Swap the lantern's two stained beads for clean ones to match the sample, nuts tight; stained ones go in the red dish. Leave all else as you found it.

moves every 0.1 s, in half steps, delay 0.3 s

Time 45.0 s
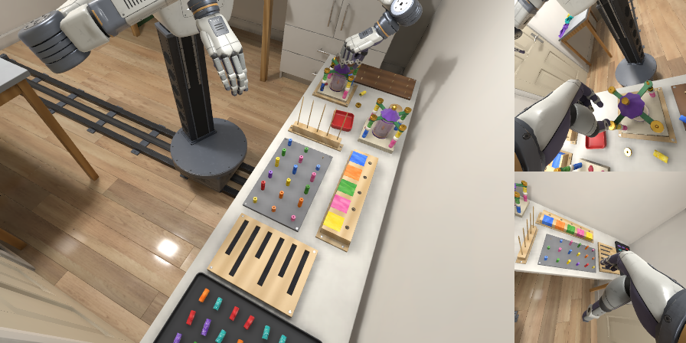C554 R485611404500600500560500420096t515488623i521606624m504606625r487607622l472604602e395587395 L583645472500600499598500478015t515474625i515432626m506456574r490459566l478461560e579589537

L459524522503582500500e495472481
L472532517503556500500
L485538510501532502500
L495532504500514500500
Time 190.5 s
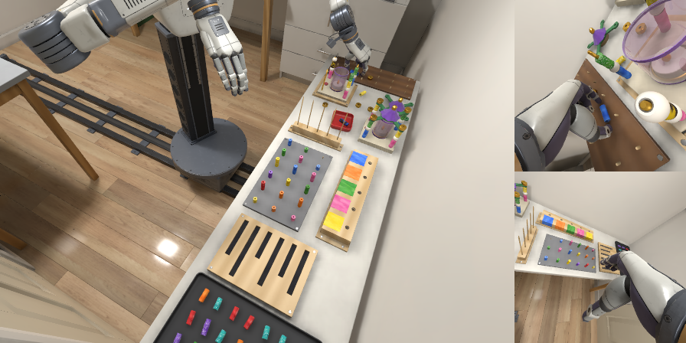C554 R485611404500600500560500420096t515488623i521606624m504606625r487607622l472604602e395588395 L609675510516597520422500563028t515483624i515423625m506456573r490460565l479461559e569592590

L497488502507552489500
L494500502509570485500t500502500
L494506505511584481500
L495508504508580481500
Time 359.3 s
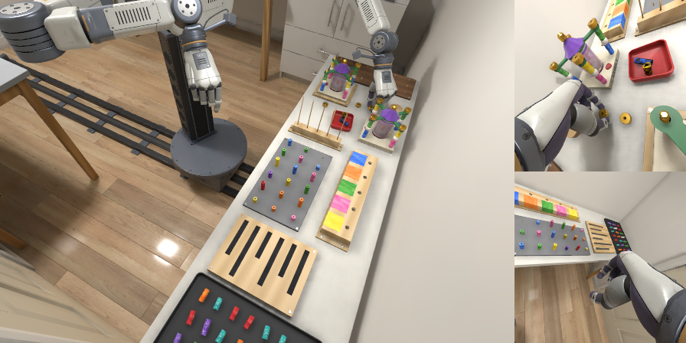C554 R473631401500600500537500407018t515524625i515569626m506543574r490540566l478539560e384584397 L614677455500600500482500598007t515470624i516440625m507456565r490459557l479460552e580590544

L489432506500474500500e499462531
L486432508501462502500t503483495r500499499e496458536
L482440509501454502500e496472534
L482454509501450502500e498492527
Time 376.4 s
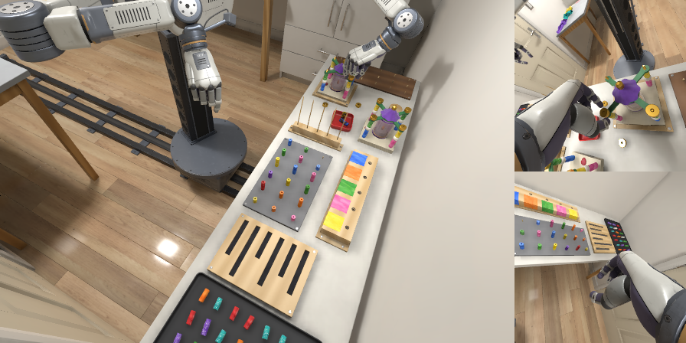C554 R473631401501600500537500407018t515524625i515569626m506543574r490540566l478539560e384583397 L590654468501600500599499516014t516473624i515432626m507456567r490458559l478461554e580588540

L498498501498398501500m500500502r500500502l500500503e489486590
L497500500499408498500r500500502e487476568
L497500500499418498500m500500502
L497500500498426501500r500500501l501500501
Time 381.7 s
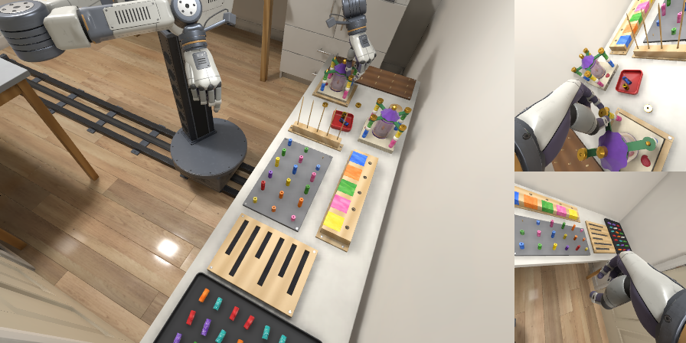C554 R473631401501600500537500407018t515524625i515569626m506543574r490540566l478539560e384583397 L590654468500600501465499594006t516468624i515438625m507455562r490458556l478458551e577582570

L502500499500570500500
L500498500500572500500t499483494r500499500
L500500500500580500500
L502500499500594500500
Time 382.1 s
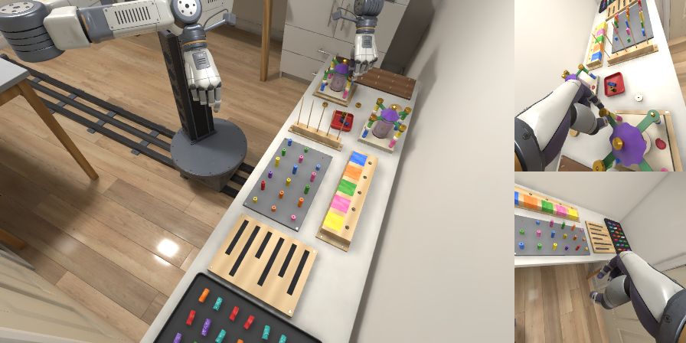C554 R473631401501600500537500407018t515524625i515569626m506543574r490540566l478539560e384583397 L590654468500600500511499599006t517468624i515438625m507455562r490458556l478458551e577584568

L502500499500604500500
L499500498501606502500e508510400
L499500498503606500500
L500498500502608499500
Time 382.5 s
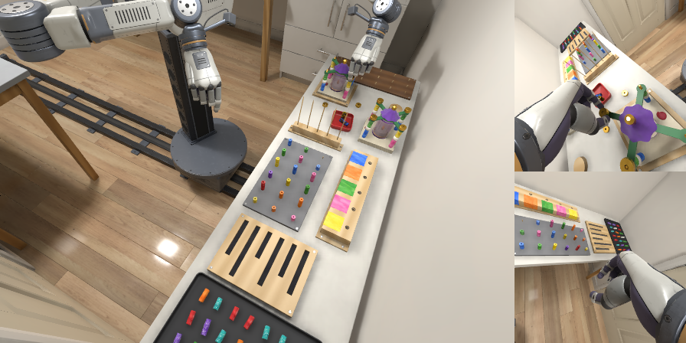C554 R473631401500600500537500407018t515524625i515569626m506543574r490540566l478539560e384583397 L590654468501600500568500573006t517467624i515438625m507455562r490457556l478458551e579588556

L500500500502608499500t497484494e489504392
L500500500503608500500
L500498500504608499500e479496408
L499500498503608498500
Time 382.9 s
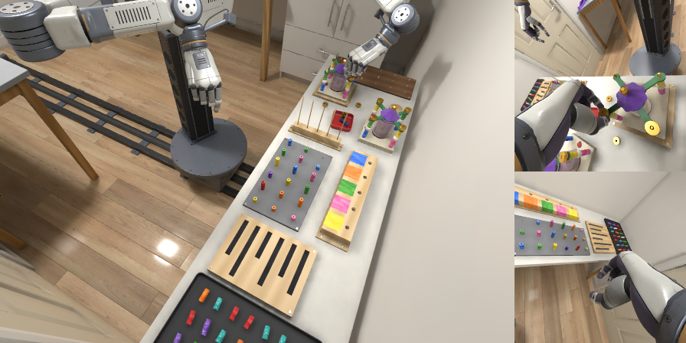C554 R473631401500600500537500407018t515524625i515569626m506543574r490540566l478539560e384583397 L590655468500600499600500506006t517467624i515437625m507455562r490457556l478458551e579589535

L499498498503598498500e481488444
L500498500504580499500
L500498500504552499500
L500498500502524499500
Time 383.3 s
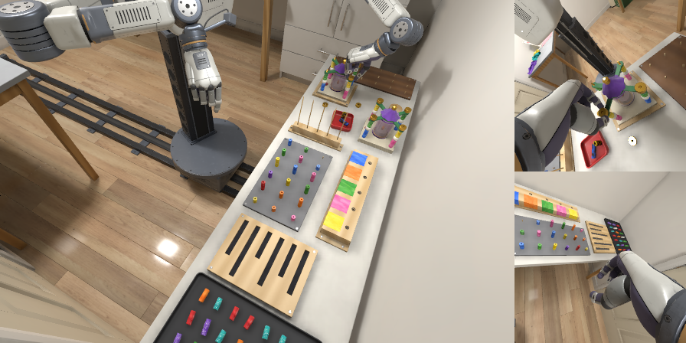C554 R473631401500600500537500407018t515524625i515569626m506543574r490540566l478539560e384583397 L590655468500600499578499437006t515467624i515437625m507455562r490457556l478458551e576588520

hold
hold
hold
Lt501485496
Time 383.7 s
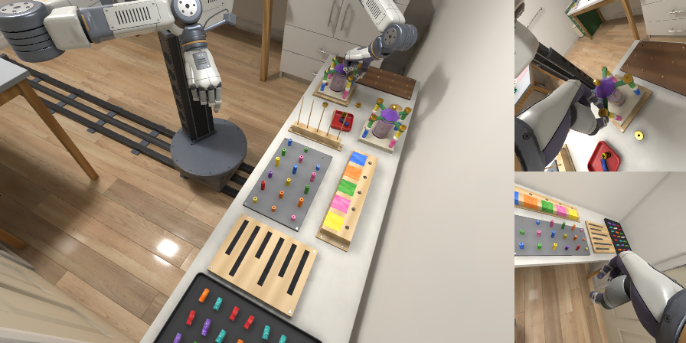C554 R473631401500600500537500407018t515524625i515569626m506543574r490540566l478539560e384583397 L590654468500600499561500420006t515467624i515437625m507455562r490457556l478458551e575587518

L500498500502494499500t500493498i501508498
L500498500500486500500t500501500i500499500
L500498500500468500500t500502500i500498500
L500498500500448500500t500504500i500496500e505500516
L500498500500422500500
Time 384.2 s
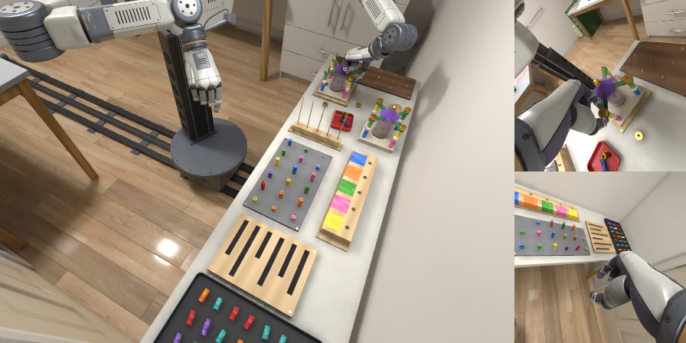C554 R473631401500600500537500407018t515524625i515569626m506543574r490540566l478539560e384583397 L590654468500600500564500423007t514468624i515437625m507455562r490457556l478458551e575588518

L501496502500400500500
L500496503500388500500t501502500m500501505r500501504l500500502e521504582
L500498503498386501500m500501506l500501503
Re500500500 L500498500498386501500m500500506r500503504l501503504e515492610
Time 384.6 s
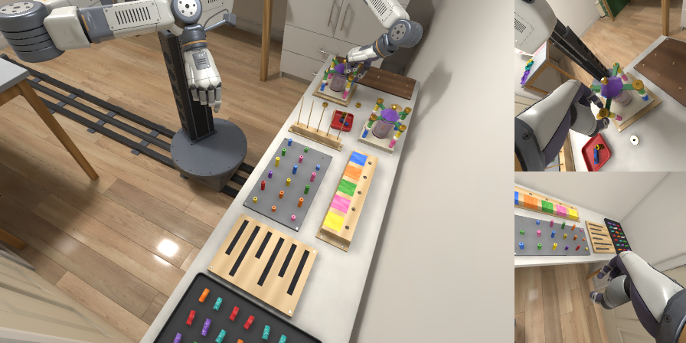C554 R473631401501600500537500407018t515524625i515569626m506543574r490540566l478539560e384583397 L590654467500600500590500457013t514472624i515433625m507455562r490457556l478458551e577589525

L500498500498384501500t500501500m500500503r500501505l501502505
L498498501499386498500m499500502r500501505l500500503
L500498503499388498500m499500502r500500504l500500503e494488606
L498498501497396500500m500500502
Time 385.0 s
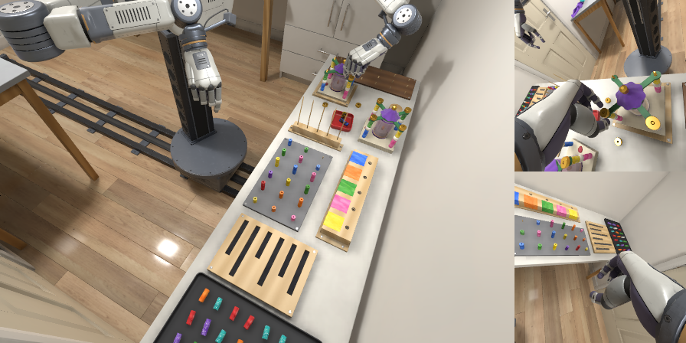C554 R473631401501600500537500407018t515524625i515569626m506543574r490540566l478539560e384583397 L590653468500600501593500537014t515473624i515432625m507456568r490460561l478460555e580588546

L498498501497408500500m500500502r500500501e487476568
L498500501497418500500m500500502r500500501l501500501
L499500498498426501500m500500502
L499502498498432501500m500500502
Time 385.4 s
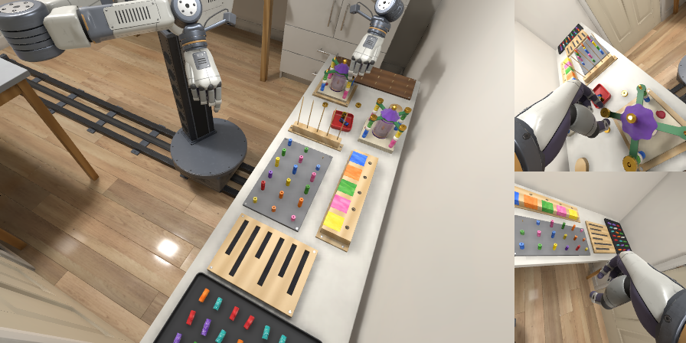C554 R473631401501600500537500407018t515524625i515569626m506543574r490540566l478539560e384583397 L590653468500600501541499591014t515474624i515432625m506456571r490460565l478461558e578584564

L497502500500434500500m500500502
L498500501500434500500e498496507
L500498500500432500500
L502500499500430500500
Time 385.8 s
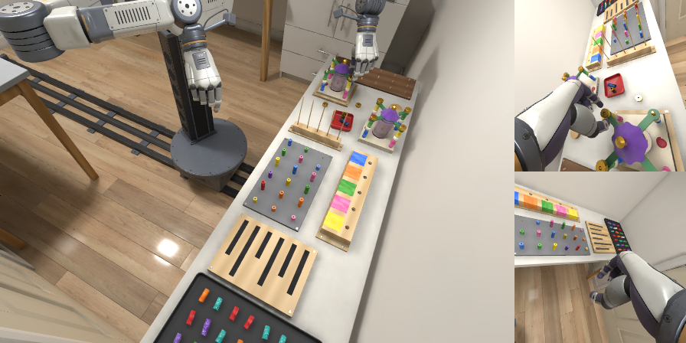C554 R473631401501600500537500407018t515524625i515569626m506543574r490540566l478539560e384583397 L590653468500600500490500599014t515474624i515432625m506456573r490460566l479461559e577581570

L500500497500424500500
L502500499500412500500
L502500499500400500500
L502502499500392500500e511486410
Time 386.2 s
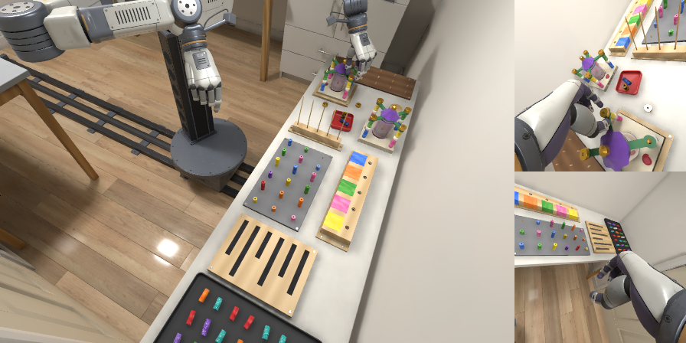C554 R473631401500600500537500407018t515524625i515569626m506543574r490540566l478539560e384583397 L590653468500600500444500583014t515474624i515432625m506456574r490460566l479461559e577581567

L500502497502388499500
L502502499502386499500e501490388
L500504500503386500500
L500504500501384502500
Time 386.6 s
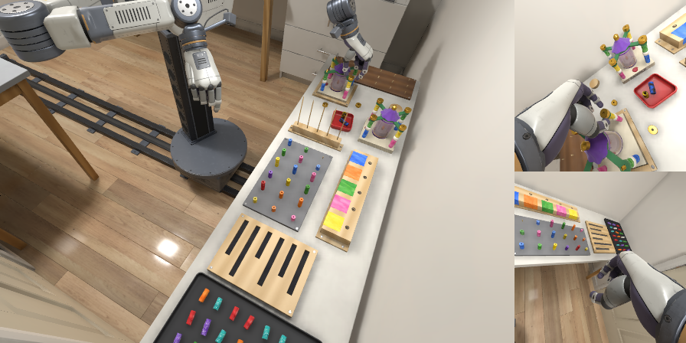C554 R473631401500600500537500407018t515524625i515569626m506543574r490540566l478539560e384583397 L590653468499600499403500525014t515474624i515432625m506456574r490460566l479461559e579580551

L497504500501392502500e488514413
L497504500503410500500
L500502500503436500500
L500502500501466502500
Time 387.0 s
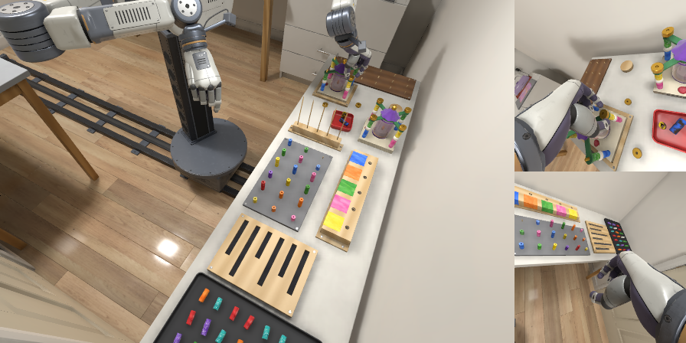C554 R473631401500600500537500407018t515524625i515569626m506543574r490540566l478539560e384583397 L590654468500600499416500446014t515474624i515432625m506456574r490460566l479461559e578581531

hold
hold
hold
Lt500499500i500502500
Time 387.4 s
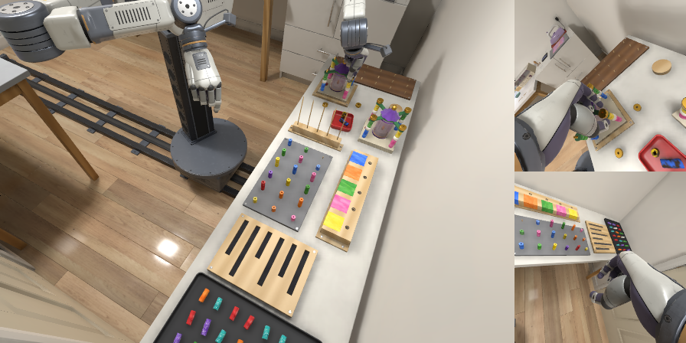C554 R473631401500600500537500407018t515524625i515569626m506543574r490540566l478539560e384583397 L590654468500600500442500418014t515474624i515432625m506456574r490460566l479461559e577583525

Lt500496500i500505500
Li500505500
Lt500496500i500505500
Lt500497500i500504500
Lt500501500i500502499
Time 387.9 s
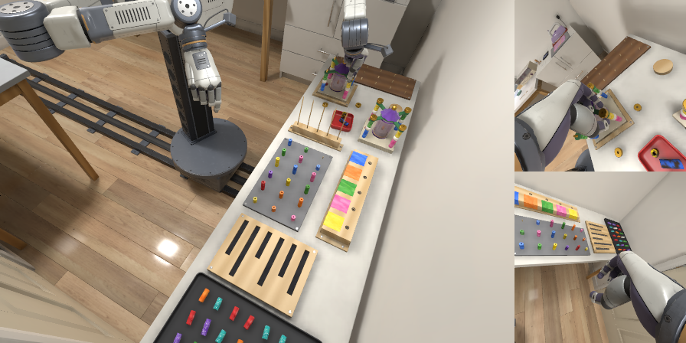C554 R473631401500600500537500407018t515524625i515569626m506543574r490540566l478539560e384583397 L590654468500600500442500418011t515472624i515435626m506456574r490460566l479461559e577583525

Lt500494498i501509497m500500499r500500499l500500499
L500500500t501487496i502514495m500500497r500500497l500500497
Lt502484495i503517494
L500498500500516500500m500500497r500500497
L500498500499540498500t501485495m500500497r500500497l501499498
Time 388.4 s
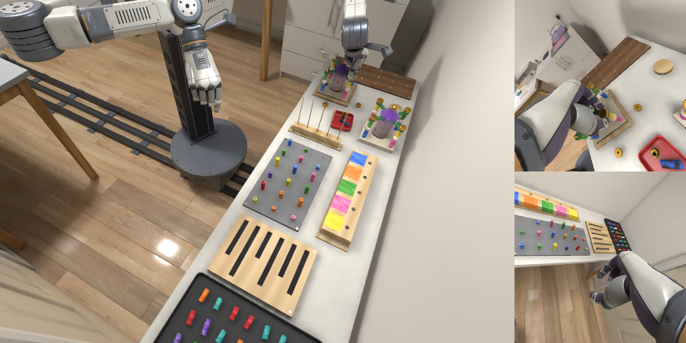C554 R473631401500600500537500407018t515524625i515569626m506543574r490540566l478539560e384583397 L590654468500600500442500418007t515469624i515438625m506456573r490460565l479461558e577583525

L500500500499568498500m500500497l501499498e507480538
L500500500500590500500t500488497i502513496m500500497r500500497l501499498
L500498500500600500500t500494499i501508498m500500497r500500497l500500498
L500500500500606500500i501507498m500500497l500500498
